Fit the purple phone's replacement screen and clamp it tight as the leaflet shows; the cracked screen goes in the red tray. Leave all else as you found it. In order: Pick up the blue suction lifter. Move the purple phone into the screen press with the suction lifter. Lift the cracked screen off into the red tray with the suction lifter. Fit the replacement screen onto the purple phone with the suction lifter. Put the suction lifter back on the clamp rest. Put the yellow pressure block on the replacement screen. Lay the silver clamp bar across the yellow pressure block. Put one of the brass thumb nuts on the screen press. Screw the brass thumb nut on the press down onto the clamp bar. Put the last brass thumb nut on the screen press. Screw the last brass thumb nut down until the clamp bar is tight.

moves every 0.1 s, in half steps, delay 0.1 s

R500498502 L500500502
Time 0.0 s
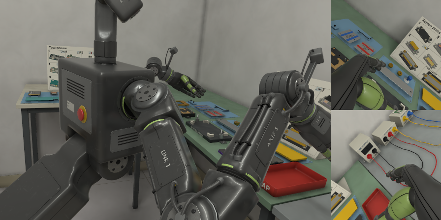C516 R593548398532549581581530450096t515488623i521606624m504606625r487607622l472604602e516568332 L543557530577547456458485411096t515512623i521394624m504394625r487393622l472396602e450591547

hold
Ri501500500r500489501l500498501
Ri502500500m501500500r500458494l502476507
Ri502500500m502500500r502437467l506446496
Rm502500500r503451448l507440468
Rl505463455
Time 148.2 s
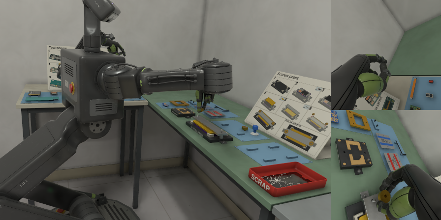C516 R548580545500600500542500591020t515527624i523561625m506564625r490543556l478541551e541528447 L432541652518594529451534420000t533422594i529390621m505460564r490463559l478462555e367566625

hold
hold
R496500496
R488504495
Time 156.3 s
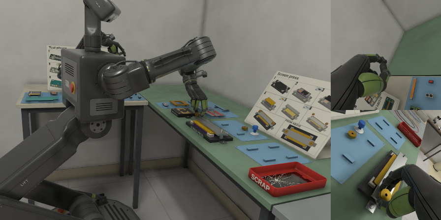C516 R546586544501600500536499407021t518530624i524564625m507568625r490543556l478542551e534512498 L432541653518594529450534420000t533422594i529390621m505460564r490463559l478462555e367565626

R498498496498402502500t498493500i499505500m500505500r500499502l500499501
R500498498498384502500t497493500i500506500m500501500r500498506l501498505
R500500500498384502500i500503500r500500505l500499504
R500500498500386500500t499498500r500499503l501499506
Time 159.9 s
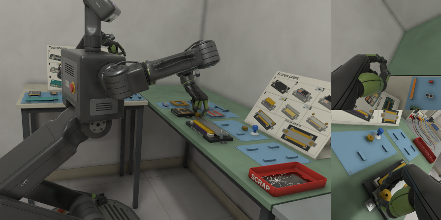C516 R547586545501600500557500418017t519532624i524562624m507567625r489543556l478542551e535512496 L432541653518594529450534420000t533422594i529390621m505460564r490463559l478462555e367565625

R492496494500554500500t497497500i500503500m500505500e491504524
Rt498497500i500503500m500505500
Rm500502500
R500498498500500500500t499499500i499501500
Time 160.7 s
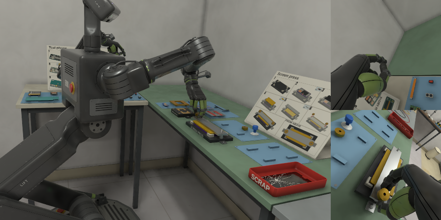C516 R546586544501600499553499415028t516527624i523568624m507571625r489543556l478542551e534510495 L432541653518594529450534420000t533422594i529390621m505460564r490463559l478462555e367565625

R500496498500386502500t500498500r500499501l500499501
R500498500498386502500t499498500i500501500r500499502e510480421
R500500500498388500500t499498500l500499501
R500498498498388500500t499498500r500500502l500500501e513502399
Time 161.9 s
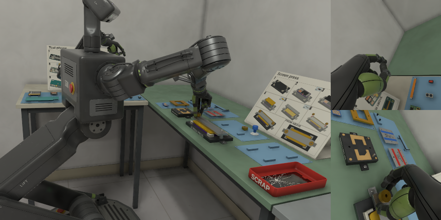C516 R545586544500600499534501594031t515524624i523570625m506571625r490540565l479539559e537512450 L432541652518594529451534420000t533422594i529390621m505460564r490463559l478462555e367566625

R502500500500436500500t500507498i500496499m500496499r500500499l501500500e519570483
R502500498500430500500t499499500i500495500m500495500r500500501l500500501e522584493
R500498500500422500500i500496500e522590509
R500498500500420502500i500497500m500496500e521586529
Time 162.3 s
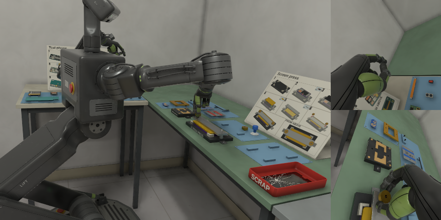C516 R545586544501600500486501599025t516525624i523565625m506566625r490540566l479539559e542529448 L432541652518594529451534420000t533422594i529390621m505460564r490463559l478462555e367566625

R500500500500470502500t500508498m500498499r500500499
R502500500500536500500t501522494i499492498m500493497r500500497l500500498
R500498498500574498500t503535487i498486495m499487494l501500497
R498498500502580498500t503535485i498486494m499486493r500500497
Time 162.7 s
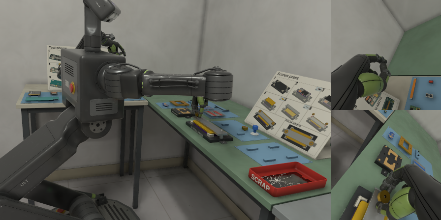C516 R546586544500600499481501598020t516527624i523562625m506563624r490540564l478539559e542532447 L432541652518594529450534420000t533422594i529390621m505460564r490463559l478462555e367566625

R500498500502578498500t503534486i498485494m499484492r500500497l501501497
R500498500500578500500t503532487i498486495m500484493r500500497
R500498502500580500500t503529489i498487496m500485494r500500497l500500498
R500496500502584498500t502526491i498489497m500488495r500501497l500500498
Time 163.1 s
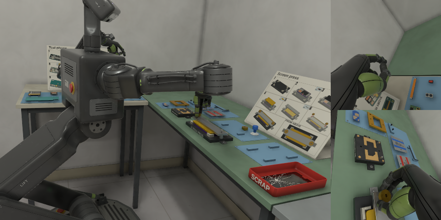C516 R546586544500600499538501592018t516529624i523561624m505563624r490540561l479540555e541528447 L432541652518594529451534420000t533422594i529390621m505460564r490463559l478462555e367566625

R500496500502590498500t502522493i499492497m500490496l500500498
R500498500502602498500t501518494i499492497m501491496r500501497l500501498
R500498500502610498500t501515496i499493498m501492497l500501498
R500496500502614498500t502514496i499494498m500490496r500501498e505486610
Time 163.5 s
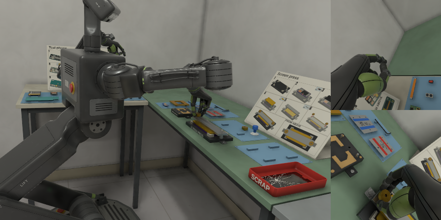C516 R546586544500600500589500547019t515529624i524562625m506565625r490541558l478541553e544526462 L432541652518594529451534420000t533422594i529390621m505460564r490463559l478462555e367566625

R500496498500614500500l500501499
R498498498498614500500t503513496r500502499e485470611
R496498498498614500500t503515496i498493498e469440608
R496496496500614498500t503517495i498491497m499488495e455426600
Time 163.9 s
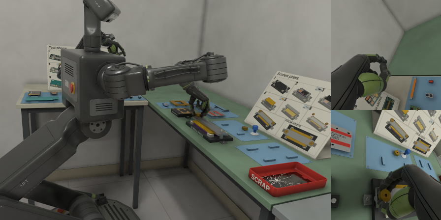C516 R546586544500600500594500466019t516529624i524563625m506565625r490543556l478542551e541519484 L432541652518594529450534420000t533422594i529390621m505460564r490463559l478462555e367565625

R496496496500614498500t501510498i499495499m500493498e454442588
R496496496500614500500t499500500i500499500m500499500r500499500e462470574
R496496498500572502500t498498500i500501500m500502500
R496496498500486502500t499496500i500503500m500504500
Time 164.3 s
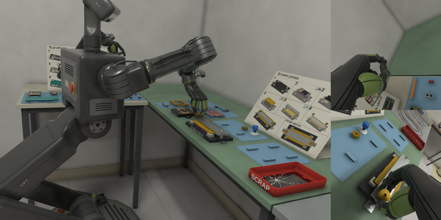C516 R546586544501600500540499408022t517528624i524564626m506566626r490542556l478542551e533512498 L432541653518594529451534420000t533422594i529390621m505460564r490463559l478462555e367565626

R496496498498416502500t499495499i500504499m500504499e502474468
R498496498498388502500t500497500m500503500
R500498498498386500500i500503500m500502500r500500501
R500500498498388500500t500499500r500499502l500500503
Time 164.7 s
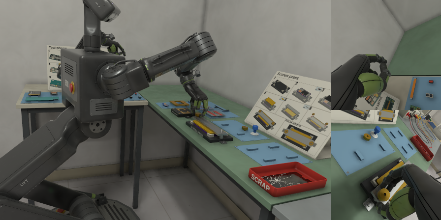C516 R546586544500600500584499445030t515524624i524569625m506570625r490542556l478542551e535507488 L432541652518594529451534420000t533422594i529390621m505460564r490463559l478462555e367565625

R502498498498388500500t500499500m500501500r500499506l501498505
R502498498498388502500i499501500r500499504l500499503
R500498498498386502500l501498504e509514389
R500500498498386500500r500500502
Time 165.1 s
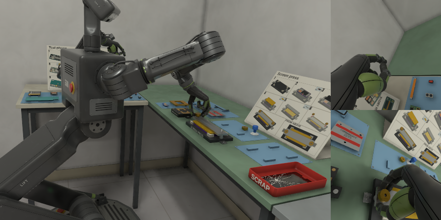C516 R546586544500600499597500526033t515523624i524570625m506571625r490541561l478540555e538509466 L432541652518594529450534420000t533422594i529390621m505460564r490463559l478462555e367566625

R500500498500396500500l501499503
R502500498500410502500r500500502l500500502e497520432
R504500498500422502500r500500502
R504498500500428502500t500501500m500499500r500500503l500500501
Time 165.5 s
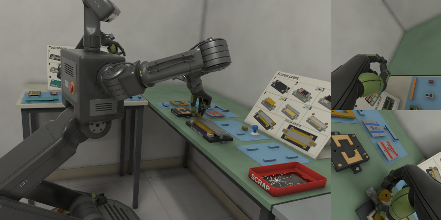C516 R545586544501600499555500584033t515523624i523571625m506571625r490541563l479539559e538513451 L432541652518594529451534420000t533422594i529390621m505460564r490463559l478462555e367566625

R502500500498432502500t500509499i500496499m500495499r500500501l500500499e505530478
R502500500500434500500t500502500i500499500m500499500r500500501l501500500e513554483
R500500500500434500500t501510498i500494499m500495498r500500499l500500499e517572487
R502500500500428500500t501521494i499490498m500491497r500500497l500500498e520582503
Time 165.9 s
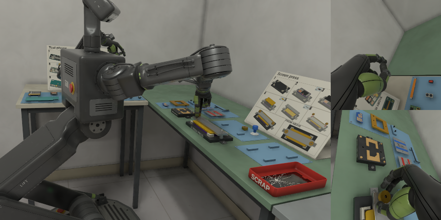C516 R545586544501600499508501600028t516526624i523569625m506568625r491541565l479539559e540523447 L432541652518594529451534420000t533422594i529390621m505460564r490463559l478462555e367566625

R500500500500420500500t502534486i498484495m499484494l501500497e519582517
R502498502500432500500t502536484i498485495m499485494r499500497e515570525
R502498504500490500500t501537483i498485495m499482493r499500497l501501498
R504498504500550500500t499536483l500500498
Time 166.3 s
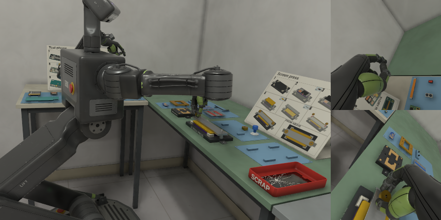C516 R545586544500600499462501593015t522531623i522561623m505563623r490540562l479539556e543536449 L432541652518594529450534420000t533422594i529390621m505460564r490463559l478462555e367566625

R504498502502578498500t496533484i499487495m501485493r500501497l500500498
R504498502502582498500t493527488i499490496m502487494l500500498
R504498502500582498500t491522491i499493497m501490495r500501497l500501498
R504498502500582498500t491518493i499495498m500491496l500501498
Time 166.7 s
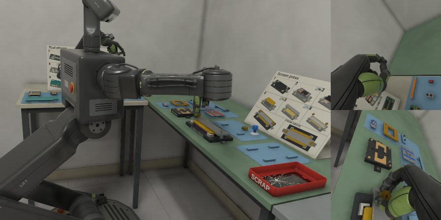C516 R545586544500600499515500599013t522533623i523560623m506564624r490541558l479540553e541531445 L432541652518594529451534420000t533422594i529390621m505460564r490463559l478462555e367566625

R506498500502586498500t491515495i499497499m500492497r500501498
R508498500502590498500t493512496i500499500l500501499
R508498500502598498500t495512496r500501499
R508498498502610498500t498514495m499489496l500501499
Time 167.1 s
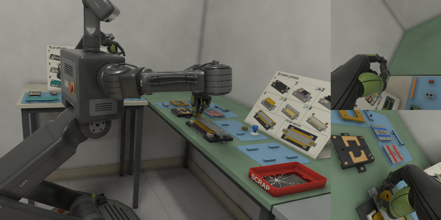C516 R545586545500600500570501571017t516531623i523561624m507567625r490542556l478541551e543529454 L432541652518594529451534420000t533422594i529390621m505460564r490463559l478462555e367566625

R506498496500614498500t499517494i499497499m499487495e509484606
R504498494500616498500t499518494i499496499m499486495
R502498494498616498500t500519493i499495498m499485494e491474613
R500498492498614498500i499494498e475444609
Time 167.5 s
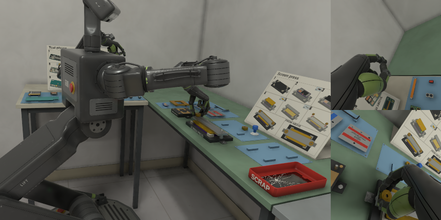C516 R546586545500600501600500496017t516532623i523561624m507567625r490543556l478542551e544526476 L432541653518594529451534420000t533422594i529390621m505460564r490463559l478462555e367565625

R498498490498614498500e461424602
R496498490498616498500t499515495i499495498m500488495e453428594
R494496490500616500500t499506498i499498499m500495498e454448584
R494496492500604500500t498499500i500501500m500501500e473486559
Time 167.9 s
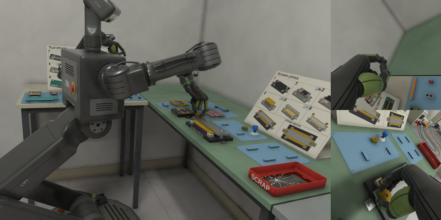C516 R547586545501600500564500423017t518532623i524562624m507567625r490543556l478542551e535512495 L432541653518594529450534420000t533422594i529390621m505460564r490463559l478462555e367565626

R492496494500530500500t497497500i500502500m499503500e489494521
R494498494498444500500t497496500i500503500m500505500e499482482
R496498494498398500500t498497500m500504500
R500498496498386500500m500501500
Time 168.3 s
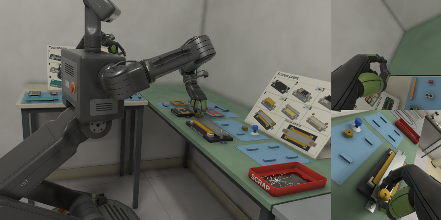C516 R546586544501600500562500422026t516528623i524566624m506571625r490543556l478542551e534509493 L432541652518594529450534420000t533422594i529390621m505460564r490463559l478462555e367565625

R502498500498386500500i499500500m500499500
R500498500498386500500
R500498500498386500500t500498500i500501500r500499502l500499501
R500498498498388500500i500502500r500498503l501498502
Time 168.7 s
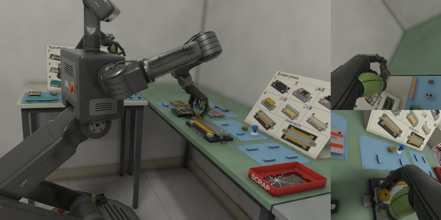C516 R546586544501600500600499495027t516527623i523567624m506571625r490542556l478542551e538508474 L432541652518594529450534420000t533422594i529390621m505460564r490463559l478462555e367565625

R500498498498388500500t499497501i500503501r500498506l501498505e507518392
R500500498498388500500r500500504
R502500498498402502500t499498501i500502501r500500503
R502500498498418502500i500501500r500500502l500500502e495516444
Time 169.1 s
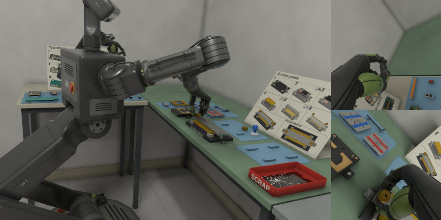C516 R545586544501600499572500570032t515523624i523570625m506571625r490541562l479539555e539513454 L432541652518594529450534420000t533422594i529390621m505460564r490463559l478462555e367566625

R502500498500426502500t500502500i500498500m500498501r500499504l500500504
R502500498500428502500t500505499m500499500
R502500500500432500500t500502500m500498500
R502498500500434500500m500499500e513556487
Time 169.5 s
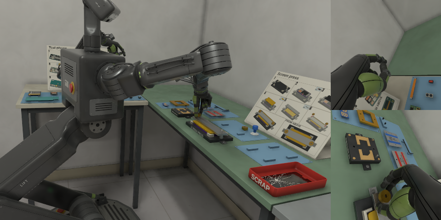C516 R545586544500600499526501597028t515526624i523569625m506570625r490540565l478539559e539517448 L432541652518594529451534420000t533422594i529390621m505460564r490463559l478462555e367566625

R500498500500430500500i500495500m500496500e520582495
R500500498500422500500m500495500e520588509
R500500498500416500500i500495500m500495500e519580529
R500500500500438502500t500508498i500498499m500499499
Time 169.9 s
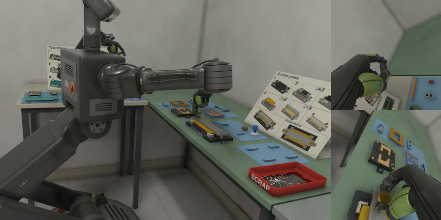C516 R545586544501600500473501596025t516524625i524564626m506565625r490540566l478539560e543534450 L432541652518594529450534420000t533422594i529390621m505460564r490463559l478462555e367566625

Rt501519495i499494497m500495497r500501498l501500498
R500498500500494500500t502529490i498489496m499491495r500500497e502512506
Rt502535486i498487495m499488495r500500497l501500497e500504500
Rr500500497
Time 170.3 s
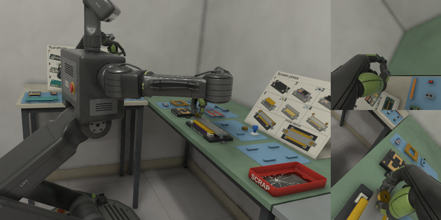C516 R545586544500600500454500589019t517528624i523561624m506563623r490540563l479539558e543537452 L432541652518594529450534420000t533422594i529390621m505460564r490463559l478462555e367566625

Ri498487495m500487495r500500497l500500498
Rt500530488i498488496m500488495r500500497l500500498
R500498504500524498500t500527490i499490497m500490496r500500497l500500498
R500498504500558498500t499524492i499491498m500491497l500501498e491472470
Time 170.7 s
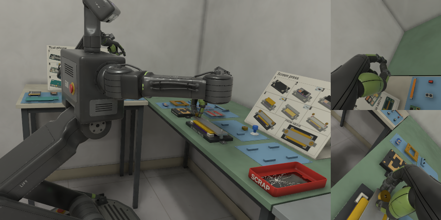C516 R545586544500600500456500590018t518528624i523560624m506562624r490540560l479540555e543536450 L432541652518594529450534420000t533422594i529390621m505460564r490463559l478462555e367566626

R500498502500580498500t499522493i499493498m500493497r500501498l500501498
R502498502502582498500t499519494i499494498m500493497l500501498
R502498502502578498500t500517495i499495498m500495498r499501498l500501498
R502498500502578498500t500515496i499496499e494462504
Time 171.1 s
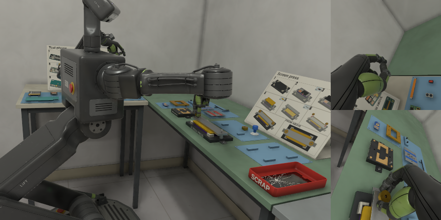C516 R545586544500600499509500600019t516528624i523560625m506563624r491541558l479541552e541530445 L432541652518594529451534420000t533422594i529390621m505460564r490463559l478462555e367566625

R502498500500578498500t501515496r499501499l500501499
R502498500502580498500t501516496m500493498r500502499
R502498500502586500500i499494498m500492497
R502498500502598500500t502516496e510476576
